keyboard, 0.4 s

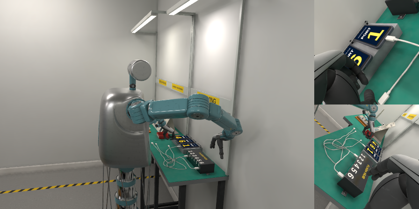R 350 495 1189, -3 99 12, -22 -12 97, 96, tips 15 -12 123, 21 106 124, 4 106 125. L 118 651 1776, 0 100 0, -100 0 7, 4, tips 18 -33 106, 18 -61 107, 6 -43 74. Base. Camera 706, 0 19 98, 100 -2 0

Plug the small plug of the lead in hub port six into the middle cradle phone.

L> d1 f10 s4 q4
